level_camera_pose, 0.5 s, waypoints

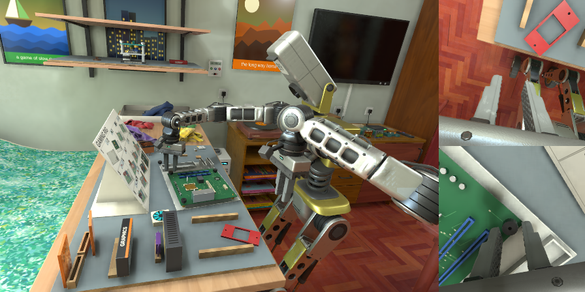R -168 492 963, 0 100 0, -98 0 20, 25. L 198 352 583, 0 100 0, -29 0 96, 26. Base. Camera 558, 3 36 93, 100 -8 0
R458623491500600500402500520025 L549588396500600500471500596026 B500500500

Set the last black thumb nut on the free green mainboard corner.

R453619500500600500420500440035 L549588396500600500471500596025
